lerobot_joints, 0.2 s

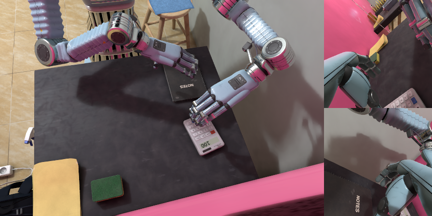R joints 56 18 -39 115 44 -73 4, 470 181 126, 3 8 -100, 34 94 9, 108, tips 16 23 126, 25 155 127, 7 155 127, -11 156 122, -28 156 103. L joints 60 56 -13 65 99 -84 -72, 658 253 147, 12 3 -99, -24 97 0, 108, tips 16 -24 126, 25 -155 127, 7 -155 127, -12 -156 122, -28 -156 103. Torso joints 201. Camera 898 -11 774, -39 16 -91, 23 97 7
{"right_j1.pos": 56.5, "right_j2.pos": 17.9, "right_j3.pos": -38.6, "right_j4.pos": 115.4, "right_j5.pos": 44.3, "right_j6.pos": -72.7, "right_j7.pos": 4.4, "right_grip.pos": 100, "right_thumb_x.pos": 16.1, "right_thumb_y.pos": 22.7, "right_thumb_z.pos": 126.4, "right_index_x.pos": 24.9, "right_index_y.pos": 155.3, "right_index_z.pos": 127.3, "right_middle_x.pos": 6.5, "right_middle_y.pos": 154.8, "right_middle_z.pos": 127.3, "right_ring_x.pos": -11.4, "right_ring_y.pos": 155.8, "right_ring_z.pos": 122.5, "right_little_x.pos": -28.0, "right_little_y.pos": 155.9, "right_little_z.pos": 103.0, "left_j1.pos": 60.1, "left_j2.pos": 55.7, "left_j3.pos": -13.1, "left_j4.pos": 64.6, "left_j5.pos": 99.2, "left_j6.pos": -84.5, "left_j7.pos": -71.6, "left_grip.pos": 100, "left_thumb_x.pos": 16.2, "left_thumb_y.pos": -24.2, "left_thumb_z.pos": 126.4, "left_index_x.pos": 25.0, "left_index_y.pos": -155.0, "left_index_z.pos": 127.2, "left_middle_x.pos": 6.6, "left_middle_y.pos": -155.2, "left_middle_z.pos": 127.2, "left_ring_x.pos": -11.5, "left_ring_y.pos": -156.1, "left_ring_z.pos": 122.4, "left_little_x.pos": -27.8, "left_little_y.pos": -155.8, "left_little_z.pos": 103.0, "t1.pos": 201.4}

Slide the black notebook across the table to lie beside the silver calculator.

{"right_j1.pos": 56.8, "right_j2.pos": 17.9, "right_j3.pos": -38.4, "right_j4.pos": 115.3, "right_j5.pos": 44.6, "right_j6.pos": -72.9, "right_j7.pos": 4.5, "right_grip.pos": 100, "right_thumb_x.pos": 16.0, "right_thumb_y.pos": 22.9, "right_thumb_z.pos": 126.4, "right_index_x.pos": 24.9, "right_index_y.pos": 155.3, "right_index_z.pos": 127.3, "right_middle_x.pos": 6.6, "right_middle_y.pos": 154.4, "right_middle_z.pos": 127.0, "right_ring_x.pos": -11.4, "right_ring_y.pos": 155.8, "right_ring_z.pos": 122.5, "right_little_x.pos": -28.0, "right_little_y.pos": 155.9, "right_little_z.pos": 103.0, "left_j1.pos": 60.1, "left_j2.pos": 55.7, "left_j3.pos": -13.1, "left_j4.pos": 64.6, "left_j5.pos": 99.1, "left_j6.pos": -84.5, "left_j7.pos": -71.6, "left_grip.pos": 100, "left_thumb_x.pos": 16.1, "left_thumb_y.pos": -22.6, "left_thumb_z.pos": 125.9, "left_index_x.pos": 24.9, "left_index_y.pos": -154.7, "left_index_z.pos": 127.3, "left_middle_x.pos": 6.5, "left_middle_y.pos": -155.4, "left_middle_z.pos": 127.2, "left_ring_x.pos": -11.5, "left_ring_y.pos": -156.3, "left_ring_z.pos": 122.4, "left_little_x.pos": -28.3, "left_little_y.pos": -155.6, "left_little_z.pos": 103.5, "t1.pos": 201.4}
